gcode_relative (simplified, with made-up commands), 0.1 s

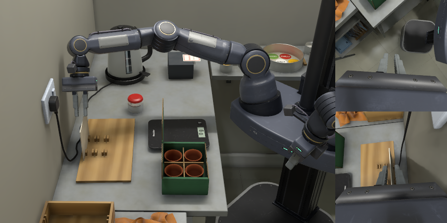R 652 -471 161, 38 43 -82, 71 -70 -4, 18. L 422 194 214, 0 -31 -95, -100 0 0, 16. Base. Camera 1325 585 1046, -58 -56 -58, -70 72 1

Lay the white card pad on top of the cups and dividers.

G4 P0
